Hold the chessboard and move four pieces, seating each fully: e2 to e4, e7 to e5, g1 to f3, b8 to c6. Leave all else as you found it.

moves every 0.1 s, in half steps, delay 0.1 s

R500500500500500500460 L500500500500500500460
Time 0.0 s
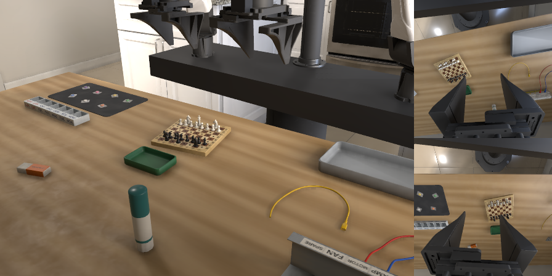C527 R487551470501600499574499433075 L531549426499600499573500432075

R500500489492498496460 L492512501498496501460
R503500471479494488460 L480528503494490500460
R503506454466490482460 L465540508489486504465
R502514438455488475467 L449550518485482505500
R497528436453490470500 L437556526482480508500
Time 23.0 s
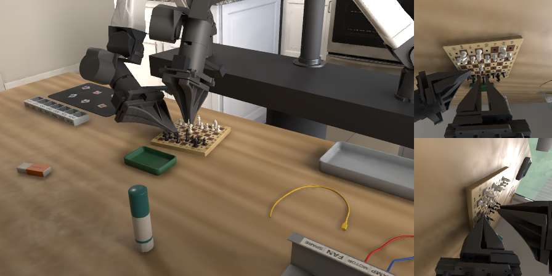C527 R483593441556553437547417472000 L491584443477588458590503456010

L496526573501496508500
L491526548500496506500
L490524525499498504500
L490512508
L492498496
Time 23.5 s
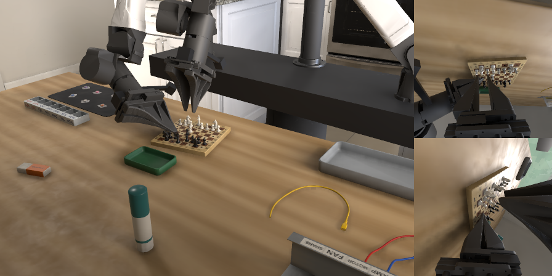C527 R483593441556553437547417472000 L491585455474588460589506456018

L492492494
hold
hold
L492492496
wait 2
L490508495497500503500
L487522494
L487530498
L489538500498500501500
L494544500499500498500
L500548500
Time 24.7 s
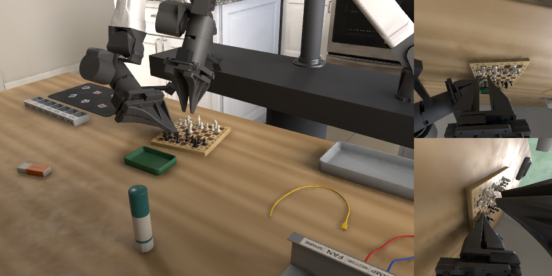C527 R483593441556553437547417472000 L489586455473588460589508456018

L500542500499500496500
L500532500
L499516498
L499502498500500500500
L499500498
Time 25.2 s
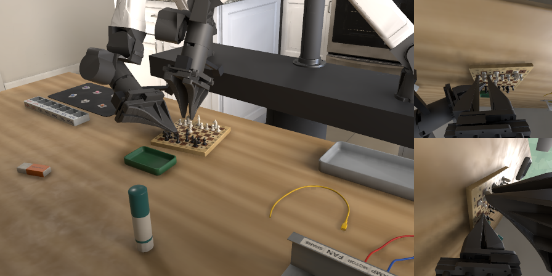C527 R483593441556553437547417472000 L489589455473588460589507456018

hold
hold
L500500500
hold
hold
L499498498497508497500
L501494497496516495500
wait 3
L496494499498504501500
hold
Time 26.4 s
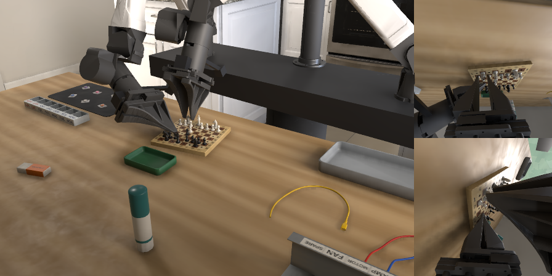C527 R483593441556553437547417472000 L490588455473588460587504451018

hold
L496494499501500502482
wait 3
L487474500500500506500
L473442501499500515500
L471424502
L477422502500500513500
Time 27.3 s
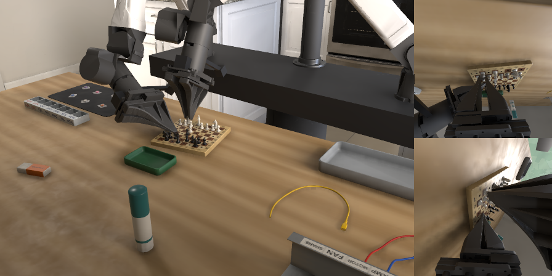C527 R483593441556553437547417472000 L490588455473588460587504451010

L483420500501502508500
L489420500502502506500
L491424499504504505500
hold
hold
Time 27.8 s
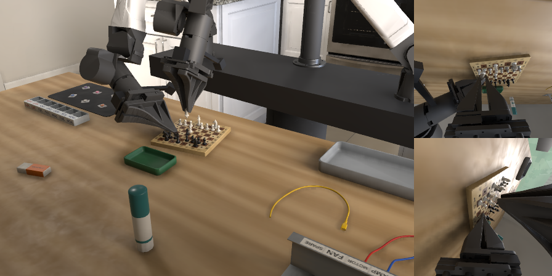C527 R483593441556553437547417472000 L489582455472587460587506451010

hold
hold
L501474491
L502478482503504503500
L494480470503504508500
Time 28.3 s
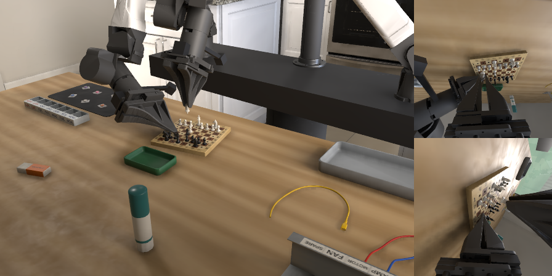C527 R483593441556553437547417472000 L490581454473588461586504450010

L485488458502504512500
L485510457502502512500
L484528461503502508500
L488528472502500506500
L492518484
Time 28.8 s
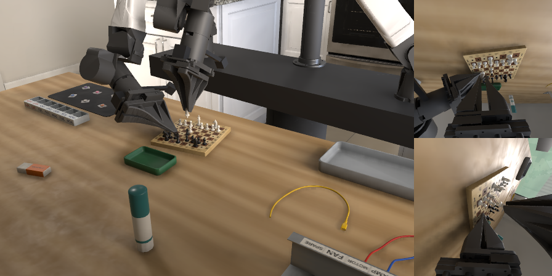C527 R483593441556553437547417472000 L490583448472588461586505450010

L494508494501500504500
L497504499501500502500
hold
hold
L500502500500500500500
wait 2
L507498489495498498500
L509496484490498497500
L506496487493498498500
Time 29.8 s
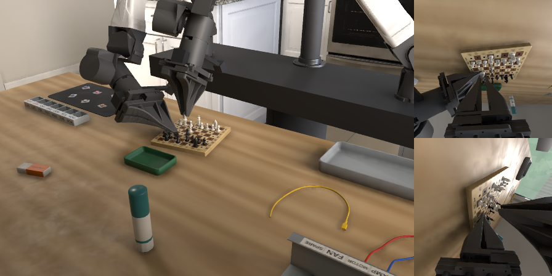C527 R483593441556553437547417472000 L489584447470587461587507450010

L500496494496500501500
L499496498
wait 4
L506498500502492499500
L511498502502488499500
L507496502503490501500
L500494500501494502500
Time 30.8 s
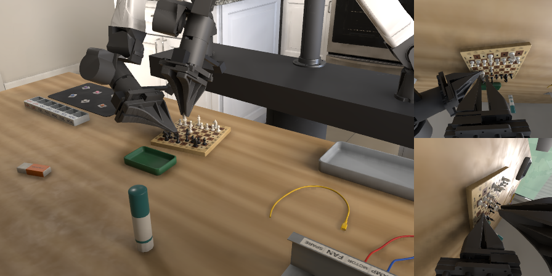C527 R483593441556553437547417472000 L489583447471587460587507452010

L497494499501498502500
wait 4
L504516501499500496500
L508534499499500492500
L512544498499500490500
L514550497498500488500
L518554498499500485500
L521554499499500485500
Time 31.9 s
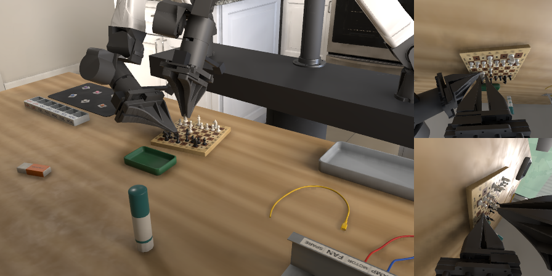C527 R483593441556553437547417472000 L490586447473587459588505453010

L528552501501500485500
L537560504502500480500
L546570505502502476500
L553576505503502473500
L553570505
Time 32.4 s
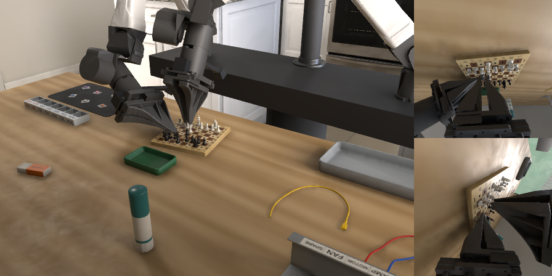C527 R483593441556553437547417472000 L490589447475588459588503453010

L553562505506502475500
L553560505
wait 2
L531538504503500484500
L513520502501500491510
L510516503502500493508
L509514501
hold
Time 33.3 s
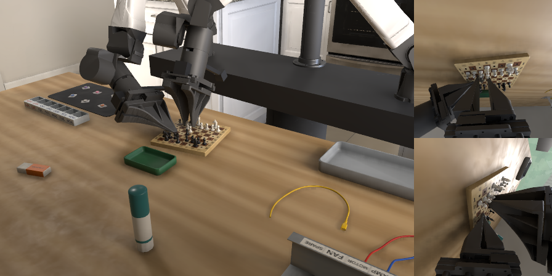C527 R483593441556553437547417472000 L491590447476588460588502453018

L503504501501500497500
L496480501501500502500
L489454500500500506500
L490438495500502506500
L493424487498504505500
L495412468495504504500
L496410446492504503500
L501428423491502499500
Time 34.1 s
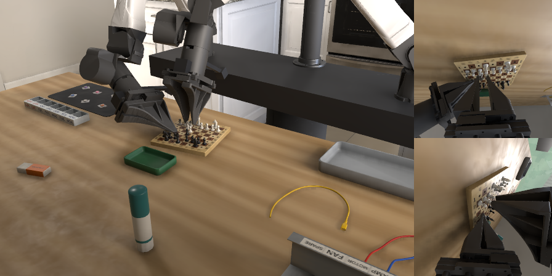C527 R483593441556553437547417472000 L491586446476588459588502452018

L506454402490500497500
L514476394490498495500
L520492393489498493500
L528518410492498490500
L532540429493498486500
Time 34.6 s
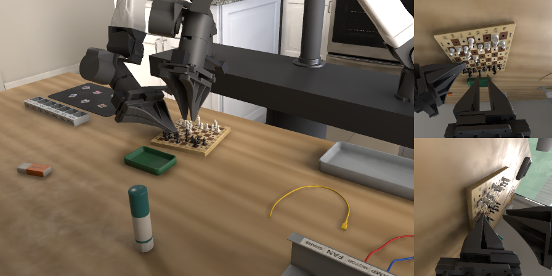C527 R483593441556553437547417472000 L492582432479587456589498454018

L528542452
L515532471497498491500
L504516488499500496500
L496500501501500502500
L495496504
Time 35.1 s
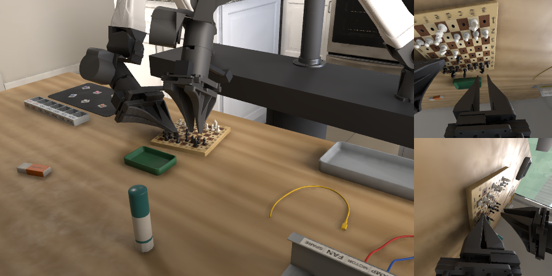C527 R483593441556553437547416472000 L495584426483588455589494455018

hold
L494496502
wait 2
L495516493496498499500
L498536488491498499500
L499548492493498498500
L499560496497500497500
L506562500
hold
L506528500501500497500
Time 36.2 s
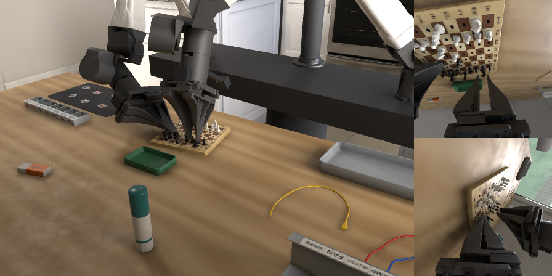C527 R483593441556553437547416472000 L495589426483587454589493455018

L498504501501500502500
L494496500
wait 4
L494496502502494506500
L494496502503490508500
L496496501502492506500
L496496501501496504500
hold
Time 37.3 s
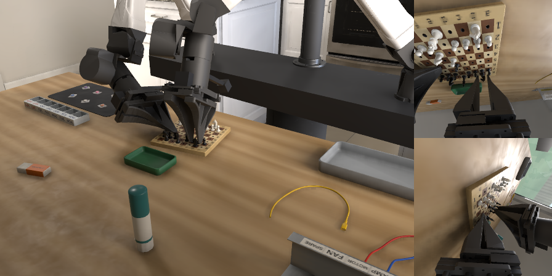C527 R483593441556553437547416472000 L495589425483587454590494457018

hold
L498496501501500502482
hold
hold
hold
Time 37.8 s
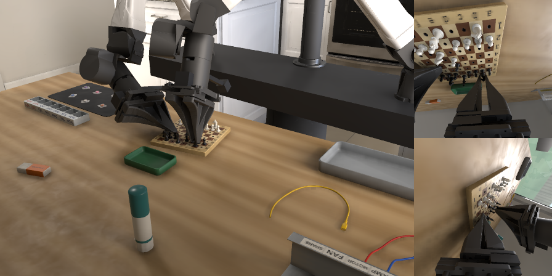C527 R483593441556553437547416472000 L495589426483587454590495457010

L491480499498500505500
L477450495496500512500
L475434494495500515500
L482430496496498512500
L489426498495498510500
L494422500496498508500
L496424501498498505500
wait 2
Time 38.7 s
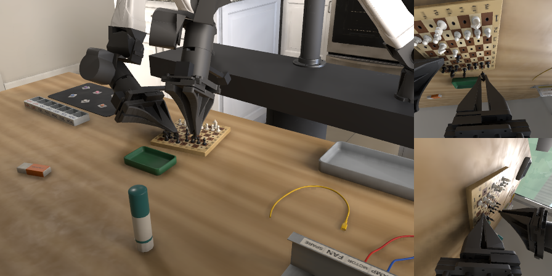C527 R483593441556553437547416472000 L494583426482587453590496457010

hold
hold
L488464508498496507500
L483462517498496511500
L485490531499496509500
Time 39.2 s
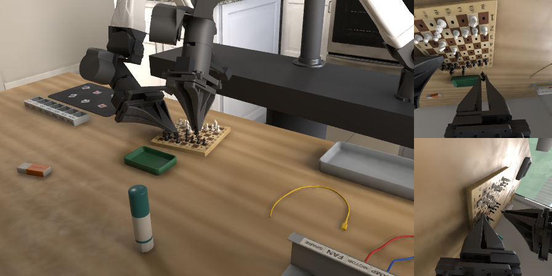C527 R483593441556553437547416472000 L495582426484587453591494458010

L489524542498496505500
L492540545
L496550542499500503500
L502556529497500499500
hold
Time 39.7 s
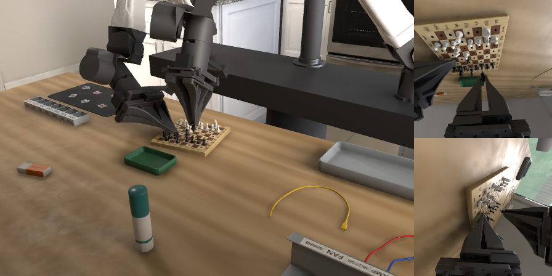C527 R483593441556553437547416472000 L494584432481587454590497457010

L508530504499500496500
L501506496500500500500
L496494495
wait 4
L489496506504502505500
L485498512509502507500
L490498508506502506500
L495498504503500503500
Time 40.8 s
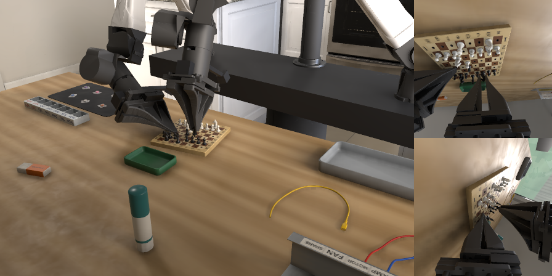C527 R483593441556553437547416472000 L494586433481587455590497457010

L498498501501500502500
L501498497
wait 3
L508496493495500498500
L513496489492498494500
L507496491495500498500
L501496496498500501500
L497496497
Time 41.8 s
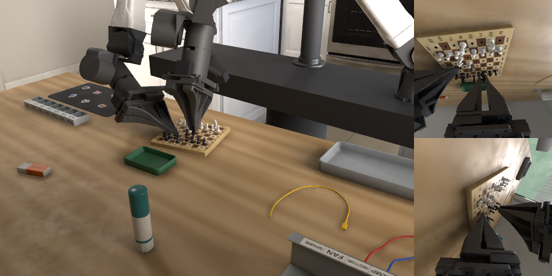C527 R483593441556553437547416472000 L494586433481587454590497457010

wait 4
L502516499499500498500
L509534501500500494500
L513542500500500489500
L517550500502500487500
L527560503503500484500
L532564506504500482500
L537568510506500481500
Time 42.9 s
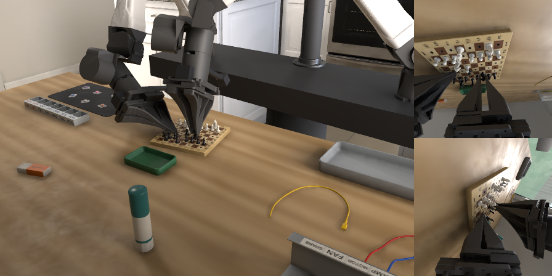C527 R483593441556553437547416472000 L495589433483587454590495457010

L544572512507500478500
L544564512509500478500
L545558514510500480500
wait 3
R491550522517504513500 L529538509506500487500
R495534515512504511500 L515520505502500495510
R494530513512504509500 L510516505502500495508
hold
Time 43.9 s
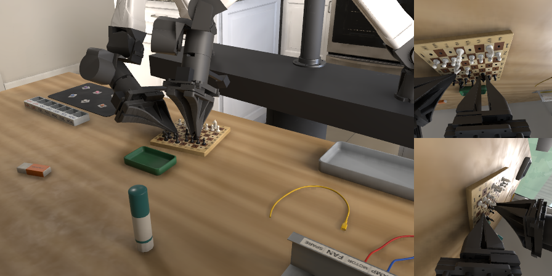C527 R483593441556553437547416472000 L495590434484588455590494457018

R494530513 L505512502501500497500
R493528511510504509500 L503508501
R494514506506502506500 L496484499501500502500
R495498504501500502500 L490458495499500504500
R499486509504500501500 L492440494
R504472518506500498500 L494422496
R506448530 L499402498498500507500
R508424542504498499500 L509388501496498508500
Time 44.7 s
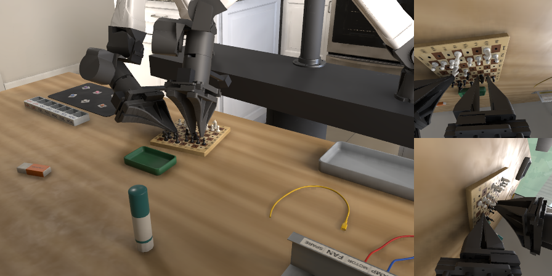C527 R483592442557553437546416472000 L496587433485588455590494457018

R510406554500496500500 L533388503496498506500
R509398562 L556400502497498503500
R511404573497496499500 L575414503
R513416580499498498540 L591430506497498499527
R517430579501498496540 L591448506
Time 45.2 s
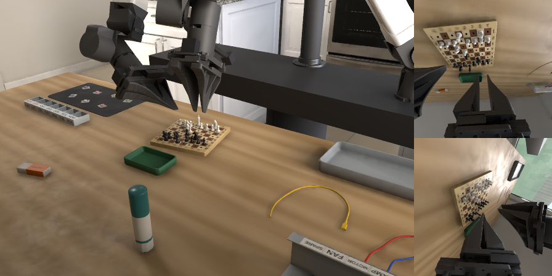C527 R483578448556553436548417473000 L500573433481587455590497457020

R518444570501498496538 L577460507
R516460552 L555470506
R514474535499500496500 L538478506500500500500
R510488518 L520488503
R506498504499500498500 L507498502
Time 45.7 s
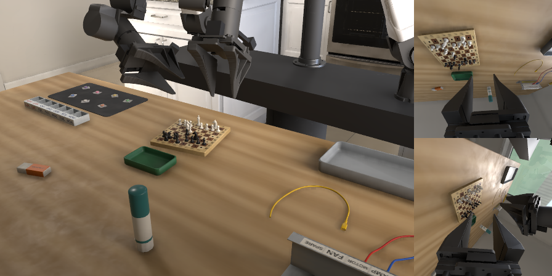C527 R485571456556553437548417473045 L511568434483588455590495457045

L501500502
R501498496
hold
hold
hold
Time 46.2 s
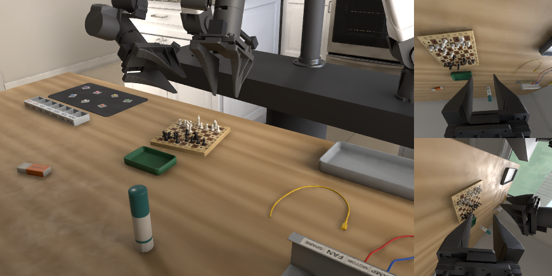C527 R486571457557553437548417473045 L511568434483588455590495457045

hold
hold
hold
hold
hold
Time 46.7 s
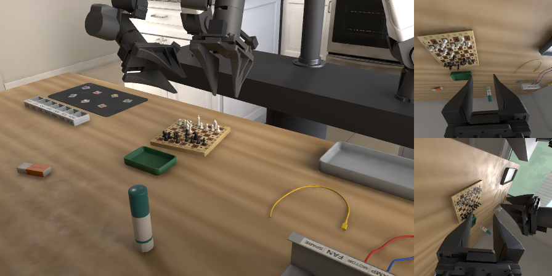C527 R486571457557553437548417473045 L511568434483588455590495457045

done
